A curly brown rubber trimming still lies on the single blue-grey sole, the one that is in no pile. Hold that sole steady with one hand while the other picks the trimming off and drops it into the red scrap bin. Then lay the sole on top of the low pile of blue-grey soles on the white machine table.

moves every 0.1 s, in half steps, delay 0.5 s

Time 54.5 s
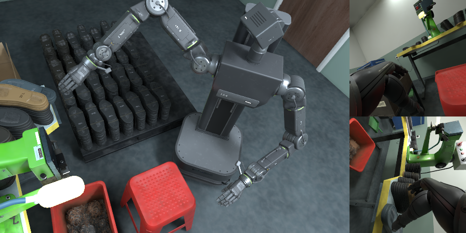C553 R413715437432573504481488403080t513493604i518586605m503585606r490585602l477584588e497648498 L589785349438575476545558568080t513510603i518412605m503410605r490410602l477412586e687758418

R504496501
hold
hold
hold
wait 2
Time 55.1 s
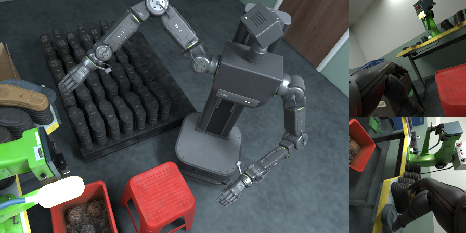C553 R413715437432573504481488403080t513493604i518586605m503585606r490585602l477584588e497648498 L589785349438575476545558568080t513510603i518412605m503410605r490410602l477412586e687758418

hold
hold
hold
hold
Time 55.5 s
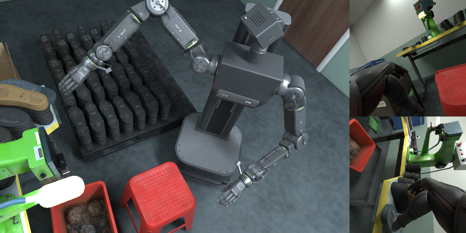C553 R413715437432573504481488403080t513493604i518586605m503585606r490585602l477584588e497648498 L589785349438575476545558568080t513510603i518412605m503410605r490410602l477412586e687758418

hold
hold
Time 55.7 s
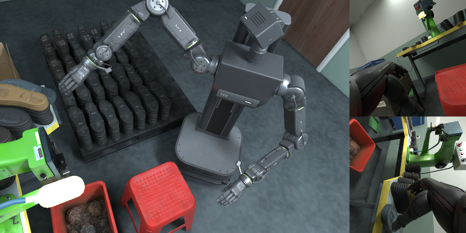C553 R413715437432573504481488403080t513493604i518586605m503585606r490585602l477584588e497647498 L589785349438575476545558568080t513510603i518412605m503410605r490410602l477412586e687758418

hold
hold
hold
hold
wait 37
done
